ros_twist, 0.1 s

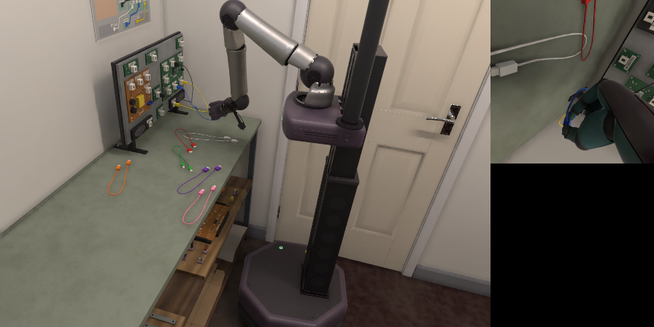R 456 -286 946, 9 -90 -42, 89 26 -36, 1, tips 14 36 124, 16 59 125, 7 45 63, -10 43 56, -22 42 51. Base. Camera 144 1252 1667, 9 -84 -53, -99 -15 7

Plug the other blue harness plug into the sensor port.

twist: {linear: {x: 0.032, y: 0.115, z: 0.034}, angular: {x: -0.37, y: 0.42, z: 0.36}}
gripper: {position: 0.000}
thumb: {thumb_x: 0.000, thumb_y: 0.000, thumb_z: 0.000}
index: {index_x: 0.000, index_y: 0.000, index_z: 0.000}
middle: {middle_x: 0.000, middle_y: 0.000, middle_z: 0.000}
ring: {ring_x: 0.000, ring_y: 0.000, ring_z: 0.000}
little: {little_x: 0.000, little_y: 0.000, little_z: 0.000}
cmd_vel: {linear: {x: 0.000, y: 0.000}, angular: {z: 0.00}}
